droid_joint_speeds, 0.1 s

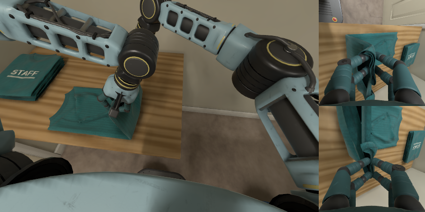R joints 95 -8 -87 51 109 -69 -34, 518 184 1036, -1 50 -86, 0 86 50, 0, tips 19 -10 129, 19 6 128, -19 8 129, -19 -8 129. L joints 124 34 -110 130 111 -103 -3, 319 184 1036, 0 50 -86, 0 86 50, 1, tips 18 9 129, 19 -7 128, -19 -8 129, -19 8 129. Torso joints 689. Base. Head 8 58. Camera 122 9 1375, 52 7 -85, 14 -99 0

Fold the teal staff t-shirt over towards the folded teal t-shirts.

[0.00, 0.03, 0.00, 0.04, 0.00, 0.01, 0.00, 1.00, 0.000, 0.000, 0.000, 0.000, 0.000, 0.000, 0.000, 0.000, 0.000, 0.000, 0.000, 0.000, 0.00, -0.03, 0.01, -0.02, 0.01, 0.00, 0.01, 1.00, 0.000, 0.000, 0.000, 0.000, 0.000, 0.000, 0.000, 0.000, 0.000, 0.000, 0.000, 0.000, 0.000, -0.004, 0.267, -0.01, 0.00, 0.00]
